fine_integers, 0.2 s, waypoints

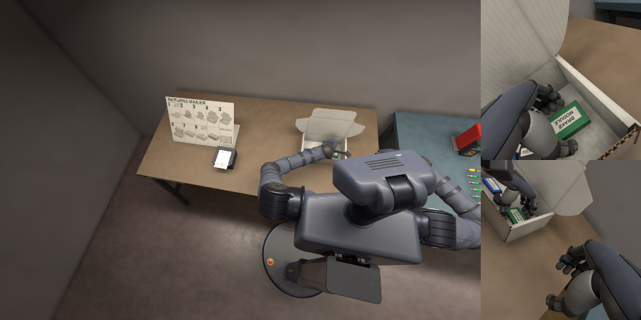R 457 -266 977, 0 0 -100, 93 38 0, 42, tips 15 18 125, 21 75 125, 4 75 125, -13 76 122, -27 78 109. L 554 -63 860, 1 -20 -98, -98 20 -5, 57, tips 15 -11 124, 21 -84 125, 4 -82 125, -12 -82 122, -28 -82 109. Base. Camera -135 226 2022, 42 18 -89, 21 -97 -10
45704,-26594,97682,17486,26079,15,4175,1538,1832,12478,2137,7510,12514,435,7503,12524,-1288,7594,12171,-2714,7809,10948,55436,-6266,86032,18971,-23375,2436,5731,1525,-1060,12439,2127,-8386,12543,373,-8196,12489,-1225,-8237,12230,-2770,-8183,10947,0,0,0

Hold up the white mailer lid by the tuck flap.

45720,-26580,97689,17486,26079,13,4287,1522,1765,12471,2135,7602,12509,341,7510,12518,-1286,7599,12167,-2721,7752,10948,55438,-6257,86030,18973,-23373,2433,5775,1522,-1058,12434,2133,-8378,12537,376,-8343,12488,-1222,-8478,12217,-2770,-8583,10947,2,0,-13
